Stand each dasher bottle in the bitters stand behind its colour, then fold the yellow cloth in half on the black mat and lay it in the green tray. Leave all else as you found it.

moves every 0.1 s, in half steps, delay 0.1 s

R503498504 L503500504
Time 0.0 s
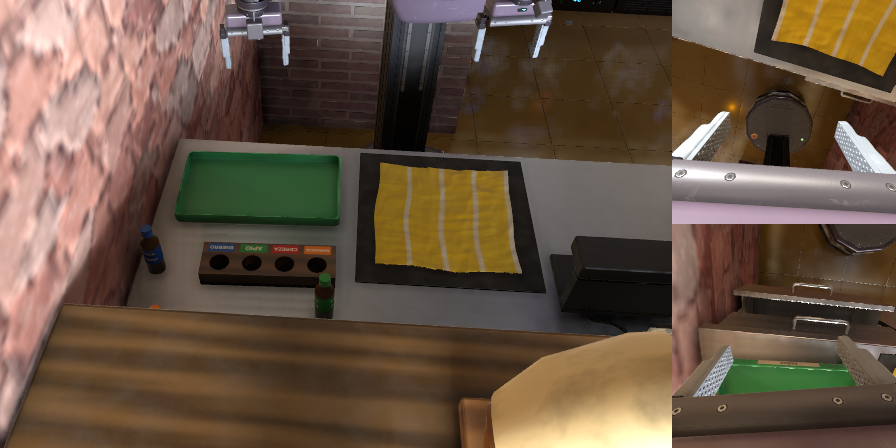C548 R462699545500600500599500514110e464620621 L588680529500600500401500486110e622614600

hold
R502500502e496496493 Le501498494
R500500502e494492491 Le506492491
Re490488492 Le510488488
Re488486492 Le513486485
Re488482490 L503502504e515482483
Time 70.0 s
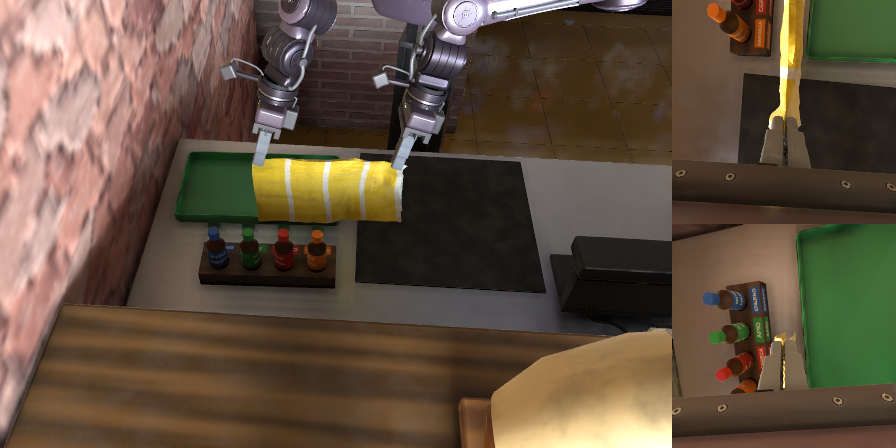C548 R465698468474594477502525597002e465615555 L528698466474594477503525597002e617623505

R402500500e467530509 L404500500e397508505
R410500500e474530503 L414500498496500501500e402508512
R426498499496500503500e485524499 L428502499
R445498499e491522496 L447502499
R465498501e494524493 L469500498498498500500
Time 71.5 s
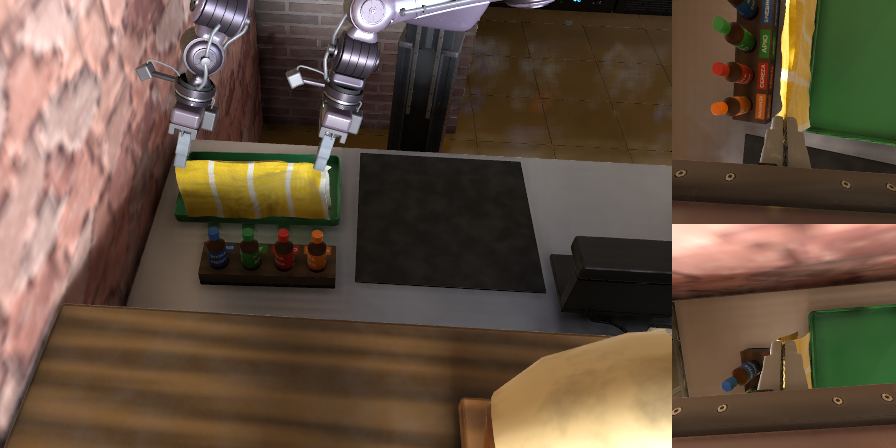C548 R433699466473593474501527596002e454624559 L496699466474593474501527596002e584625509

hold
hold
hold
hold
hold
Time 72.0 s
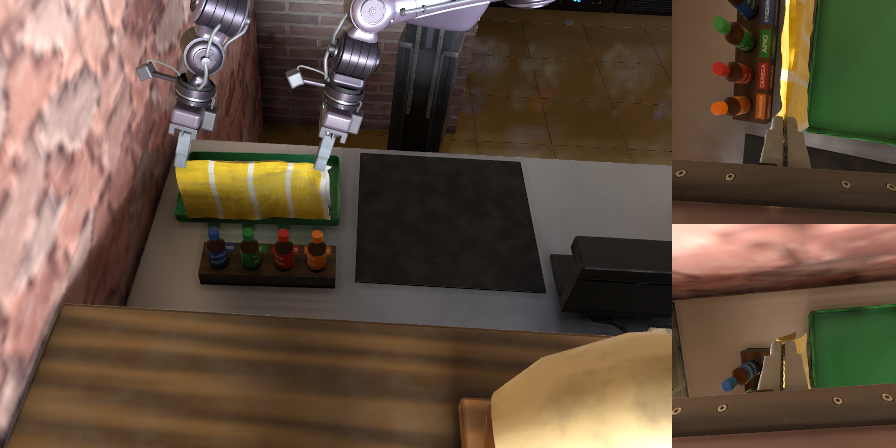C548 R433699466473593474501527596002e454624559 L496699466474593474501527596002e584625509

hold
R502506508500500500500 L504506507
R501518514502500500500 L503516514502500500500
R499534527506500501500 L501532524506500501500
R498546537508500500500 L499546533508500500500
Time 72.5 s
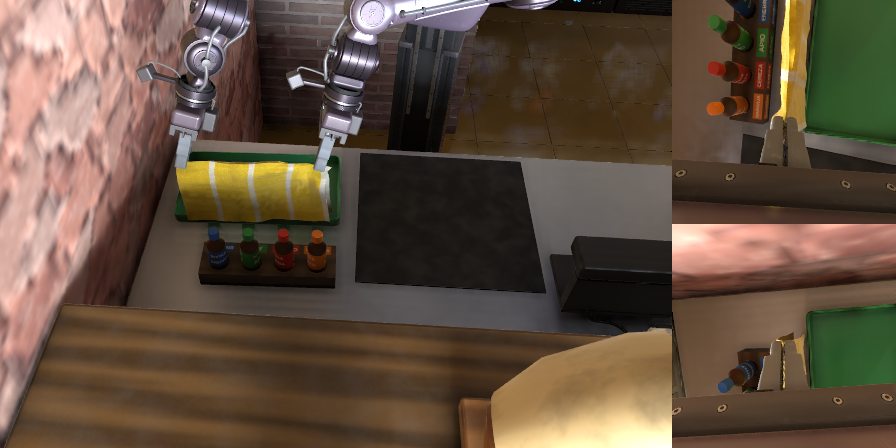C548 R433702468474593475501526597002e452625559 L496702467474593475501526597002e584628508

R496554542510500500500 L498554539510500500500
R495556546512500499500 L498558547514500499500
R497556552515500501500 L499558551515500501500
R499554555515500501500 L501554553513500501500
R503550561512500499500 L504550558512500499500e495528497
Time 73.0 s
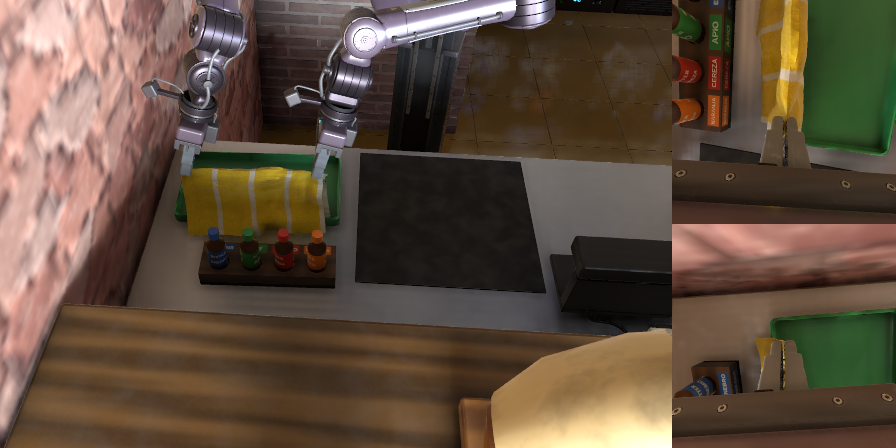C548 R431716479474595485501516599002e449629561 L494716478474595485501515599002e584635506

R503546563512500499500 L505546562512500499500e494522499
R501544565512500499500 L503544565512500499500
R503542563510500500500 L505542562512500499500
R503536554510500500500e491508508 L506538556510500500500
R504532548508500500500 L506532548508500500500
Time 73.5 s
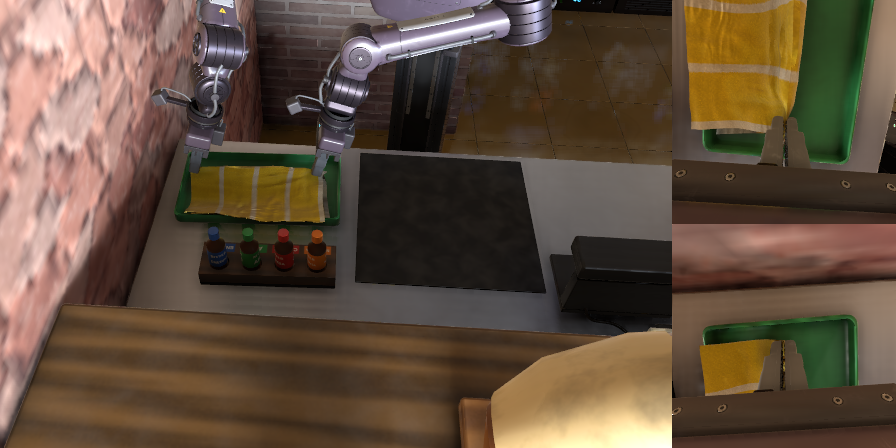C548 R431730495474597496501505600002e443634567 L494729494474597496501504600002e584642505

R504524540504500501500 L504526538
R503520534504500501500 L503520532
R501514526 L503514526502500500500
R502510518 L504508518
L504506509
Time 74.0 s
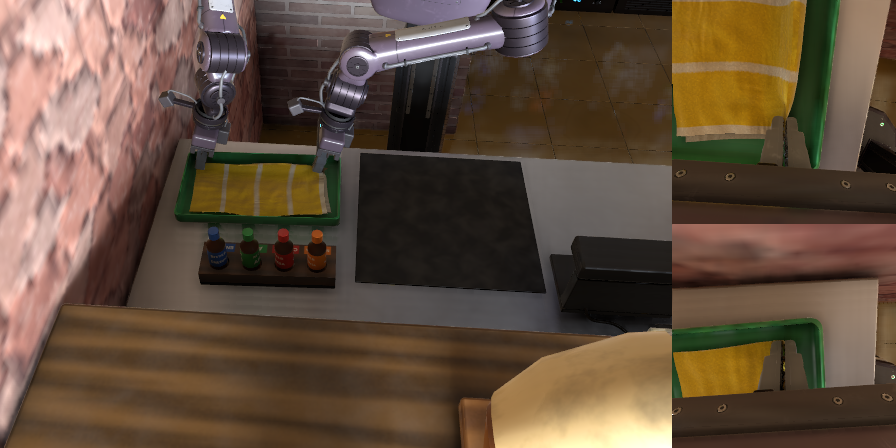C548 R431737506474597500501500600002e440635571 L494736505474597500501500600002e584647505

R503500504
L504502501
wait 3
R504496501
hold
hold
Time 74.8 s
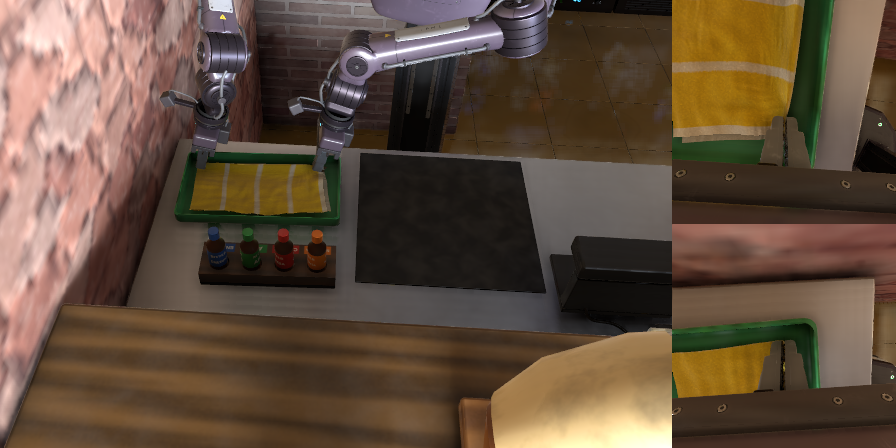C548 R432737506474597500501500600002e440635571 L495737505474597500501500600002e583647505

hold
R502496500500500500522 L504504501500500500522
hold
R503488504 L507496505
R506478509 L509482506
R515458511 L512458510
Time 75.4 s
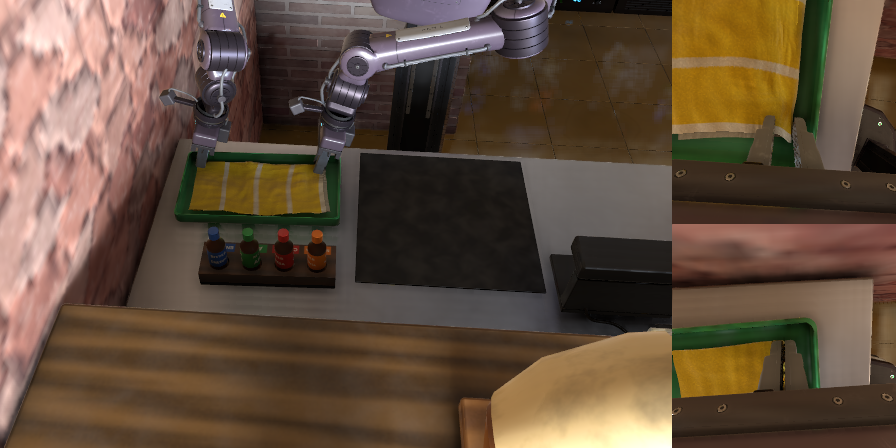C548 R432736506474597500501500600006e440635571 L495737506475597500501500600024e584647505

R523438514500500500540 L522440516500500500540
R535422513499500496540 L535422513501500496540
R543414509500500492540e505462513 L545414509500500492540e522448499
R546414505500500492537e513452505 L546414505500500492537e523440503
R546420503500500492500e518452500 L545420501500500492500e520432510
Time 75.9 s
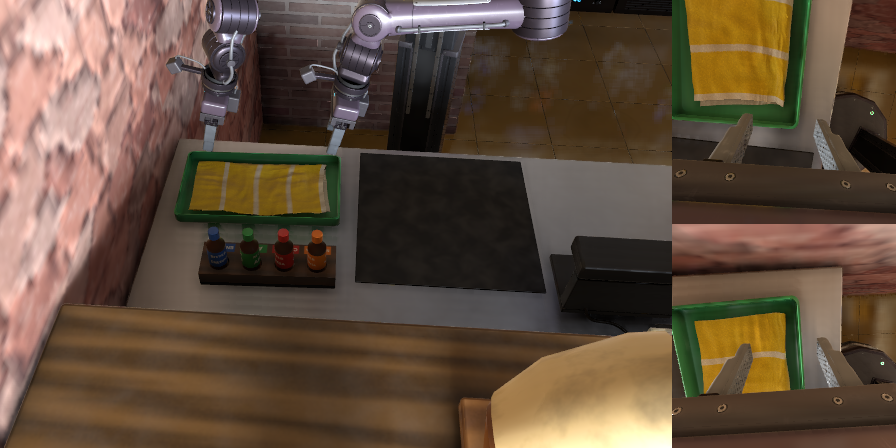C548 R441715509479598500501500600081e440624577 L504715508479598500501500600064e592634504

R541434500500500492500e516464499 L541434500500500492500e515440513
R531450502501500494500e516470497 L533450499500500492500e511452512
R521466502501500496500e515476495 L521466502e504464511
R513480501e513482493 L513480501e502474510
R508490500500500498500 L508490500500500498500
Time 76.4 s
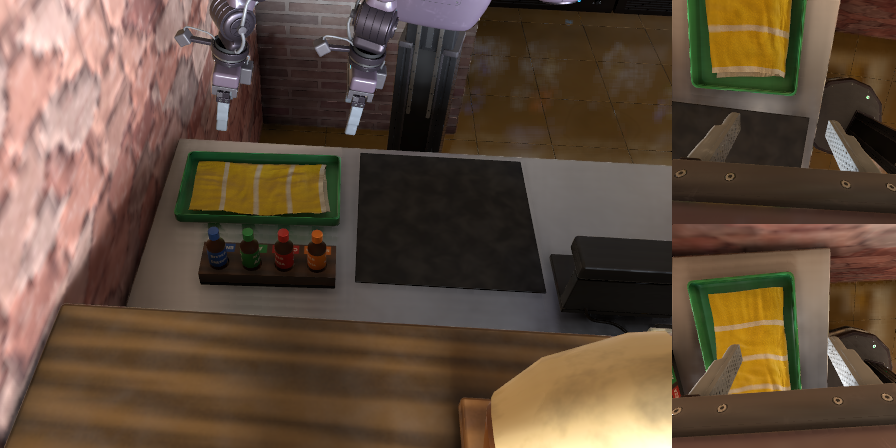C548 R448703509484599500501500600089e442617579 L511703508484599500501500600090e596622507

L504496501
hold
hold
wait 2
L504498501
R505498503 L506498501
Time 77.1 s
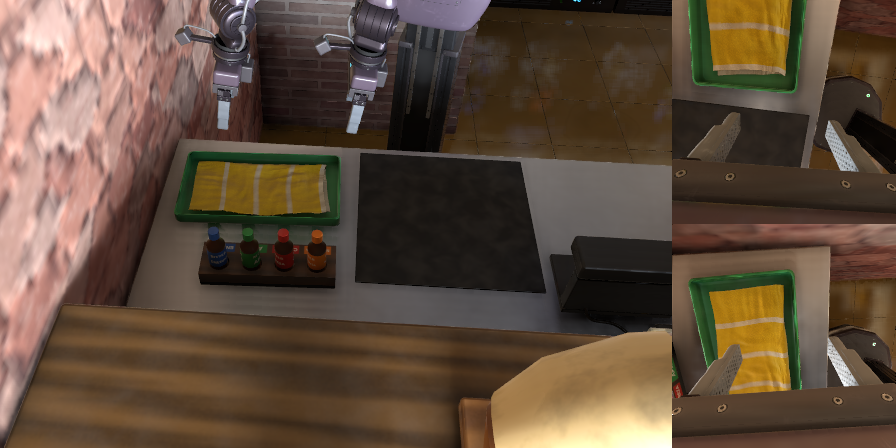C548 R448702509484599500501500600089e443616579 L512703508485599500501500600090e596621507

hold
hold
hold
hold
hold
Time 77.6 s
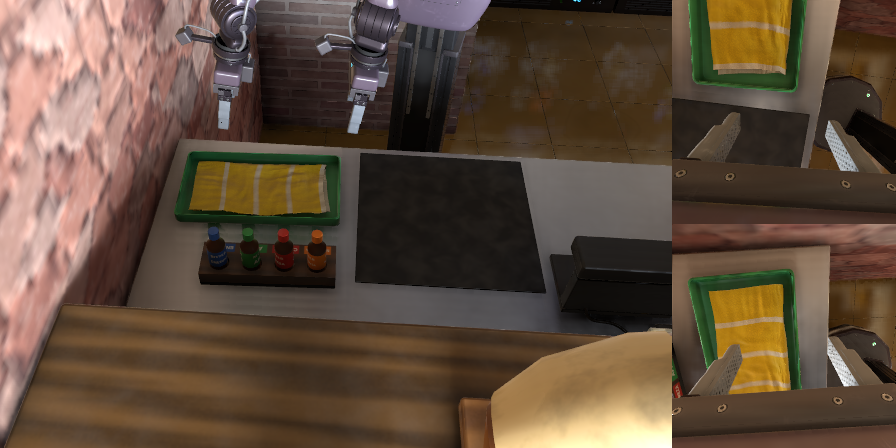C548 R449702509484599500501500600089e443616579 L512703508484599500501500600090e596621507

hold
hold
hold
hold
hold
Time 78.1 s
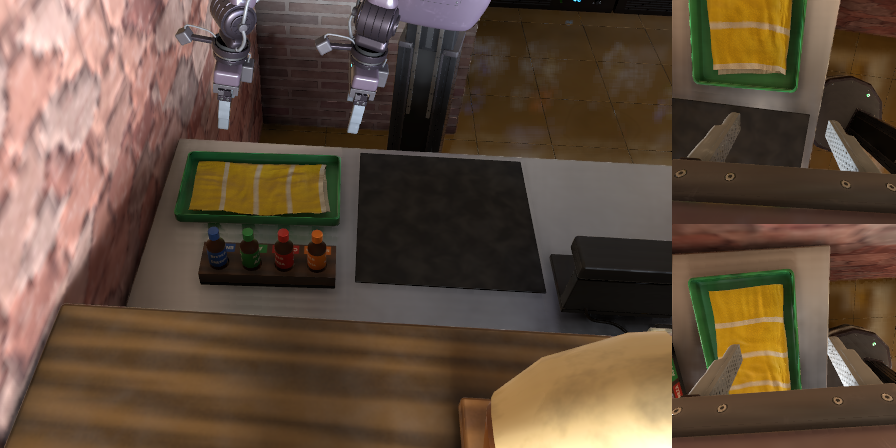C548 R449702509484599500501500600089e443616579 L512703508484599500501500600090e596621507

done
